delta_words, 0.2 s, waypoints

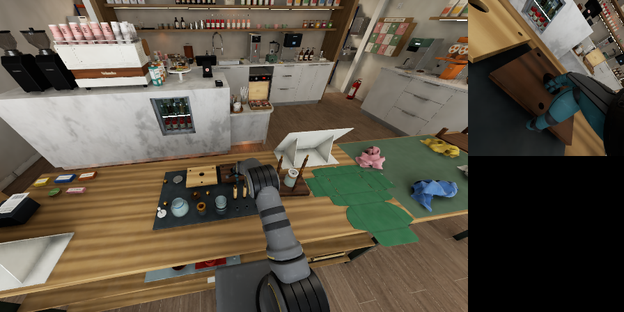R 14 734 639, 0 100 0, -16 0 99, 72, tips 12 -3 104, 20 82 106, 5 81 105. Base. Head -9 41. Camera 1571, 0 66 75, 100 0 0

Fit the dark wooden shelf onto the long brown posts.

R right 0 tipaway 0 close 12t500507500i500496500m500495500 B500499500 E501500
